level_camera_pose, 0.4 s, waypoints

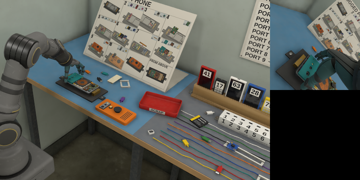R -232 762 1199, 0 100 0, 58 0 81, 81, tips 12 -10 103, 18 88 104, 3 88 105. Base. Camera 804, 4 56 83, 100 -7 0
R442690550500600500558500581081t500500500i500500500m500500500 B500500500

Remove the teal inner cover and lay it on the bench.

R442691550500600500559500581081m500501500 B500500499
